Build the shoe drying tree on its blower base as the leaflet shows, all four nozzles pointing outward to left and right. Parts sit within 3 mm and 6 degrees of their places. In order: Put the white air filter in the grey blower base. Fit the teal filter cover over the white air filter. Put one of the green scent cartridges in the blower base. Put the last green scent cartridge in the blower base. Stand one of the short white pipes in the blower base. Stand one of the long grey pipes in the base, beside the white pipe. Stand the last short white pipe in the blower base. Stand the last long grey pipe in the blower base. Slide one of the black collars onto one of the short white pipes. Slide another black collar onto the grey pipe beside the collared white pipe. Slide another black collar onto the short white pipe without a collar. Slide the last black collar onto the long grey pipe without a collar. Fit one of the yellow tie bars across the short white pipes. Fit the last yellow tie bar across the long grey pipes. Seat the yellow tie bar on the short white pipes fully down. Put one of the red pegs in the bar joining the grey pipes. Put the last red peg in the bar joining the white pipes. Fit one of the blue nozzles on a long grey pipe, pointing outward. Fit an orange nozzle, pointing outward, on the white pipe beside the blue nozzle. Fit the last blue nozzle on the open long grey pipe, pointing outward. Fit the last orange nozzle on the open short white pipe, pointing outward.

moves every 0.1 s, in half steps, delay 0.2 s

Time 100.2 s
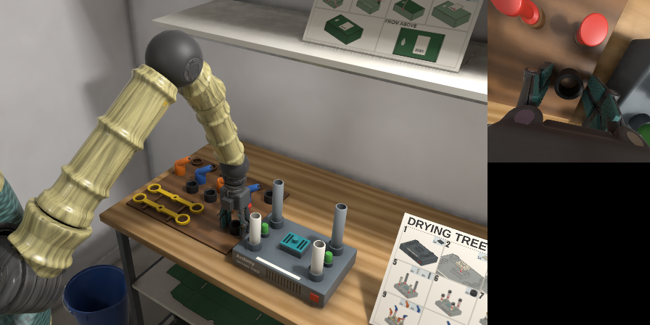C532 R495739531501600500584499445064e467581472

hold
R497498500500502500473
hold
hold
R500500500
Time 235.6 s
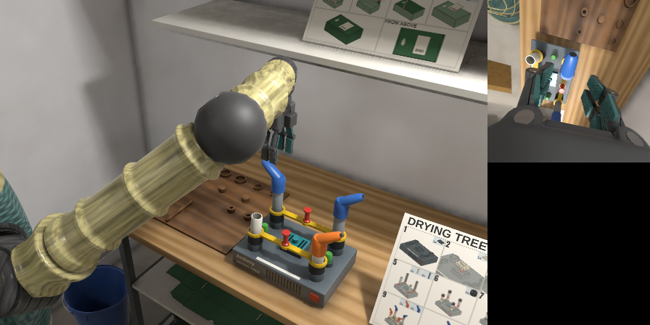C532 R523665528501600500567499574062e495585413

R434502567500566500500
R430510572500570500500
R430516572500570500500
R430522572500572500500e444472583
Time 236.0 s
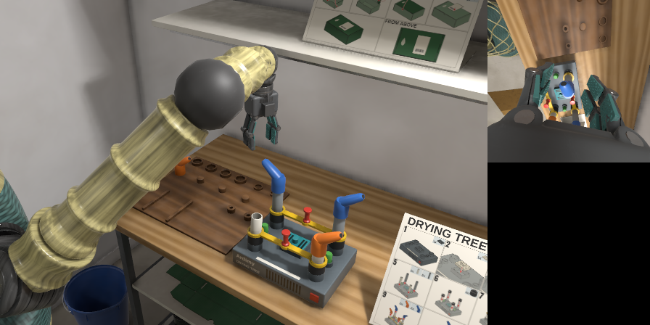C532 R510664542501600499594499535062e485576429

R430526574501572498500
R431530573503572500500
R430532572502572501500
R428534570500572500500
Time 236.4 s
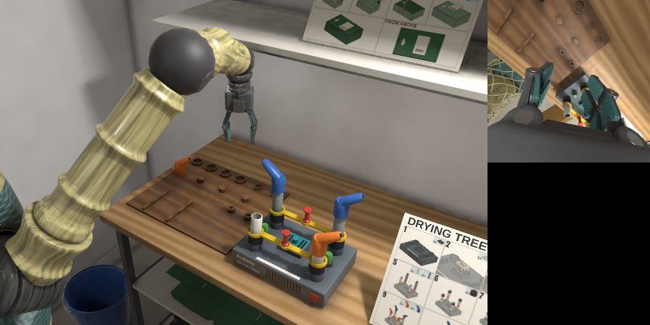C532 R495670558501600499598499482062e471570448

R430538572500572500500e430498587
R429538573503572500500e431504586
R430542572503572500500e425508586
R431542573501572498500e421514588
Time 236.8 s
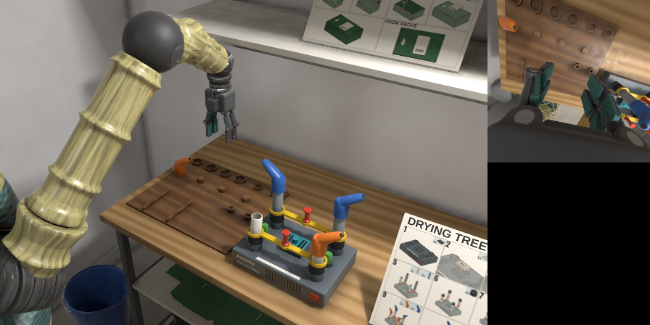C532 R479678574501600499574499433062e455570468

R430546572500572500500
R430546572500572500500
R431550570500572500500
R430550572503572500500
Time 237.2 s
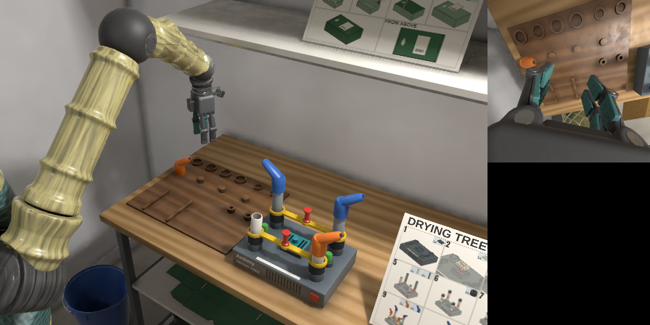C532 R463689592501600499522498402062e438574487

R431554570503570500500
R434554570501568498500e440552567
R439556564501564498500e471556554
R448554553501554498500e496550541
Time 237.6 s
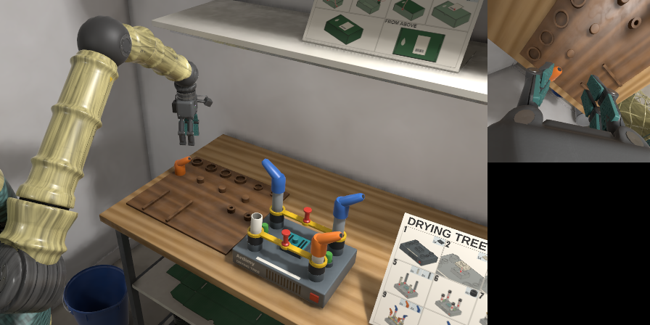C532 R449700605501600499476499403062e421584504

R459548541502542501500e509544532
R474542527502530501500e517536523
R484538515502518501500e521528513
R495528506e522518506
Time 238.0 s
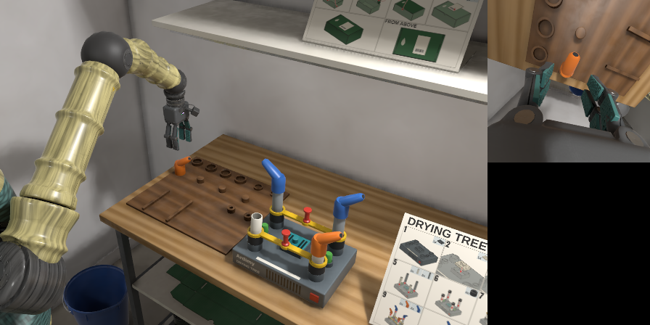C532 R440710615501600499445500416062e422595512

R499516502e518510500
R501506498501500498500e511502499
hold
hold
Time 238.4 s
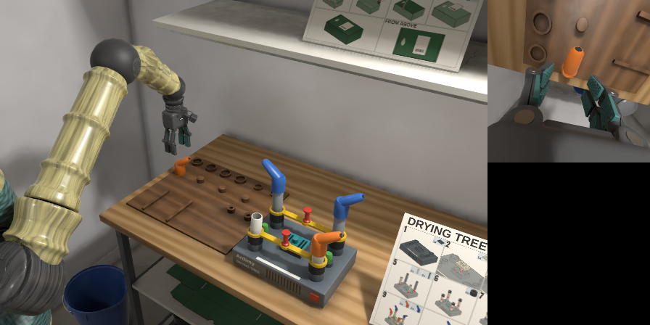C532 R439715616501600500443500418062e425597513

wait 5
R501500498
hold
hold
hold
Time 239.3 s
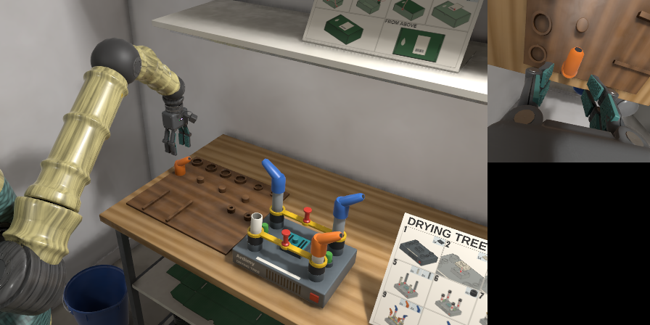C532 R440715616501600500443501418062e425597512

R498508499
R498518499
R498536499
R498550499
R498564499
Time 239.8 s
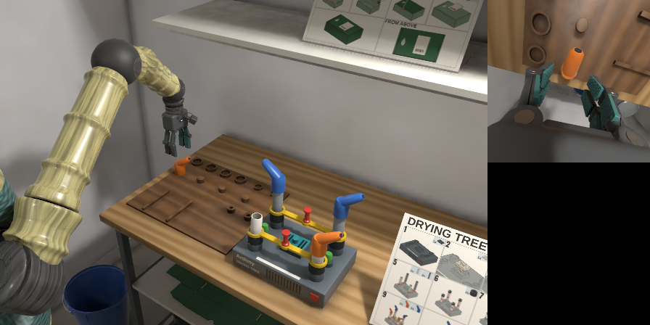C532 R440718615501600500443501418062e425599514

R498570499
R498562499
R498548499
R500530500e510518506
